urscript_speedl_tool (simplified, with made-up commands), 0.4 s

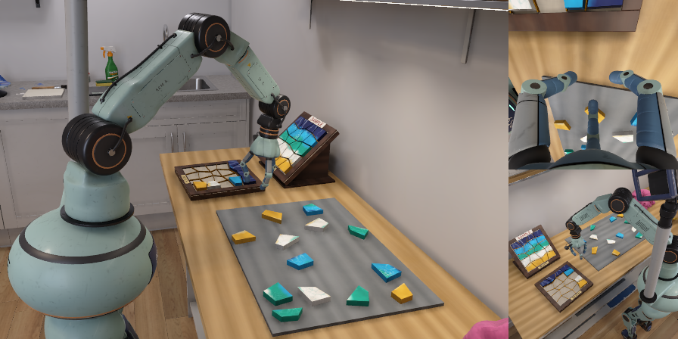R 23 577 1400, -17 98 -5, 97 16 -18, 56, tips 0 -36 147, 31 18 147, -31 18 147. Base. Camera 654, 1 36 93, 100 -1 0

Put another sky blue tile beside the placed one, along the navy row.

speedl(in_tool([-0.061, 0.201, -0.026, -0.17, 0.10, -0.05]), a=5)
rq_move(155)
set_thumb([0.000, 0.000, 0.000])
set_index([0.000, 0.000, 0.000])
set_middle([0.000, 0.000, 0.000])
set_base([0.000, 0.000, 0.000])
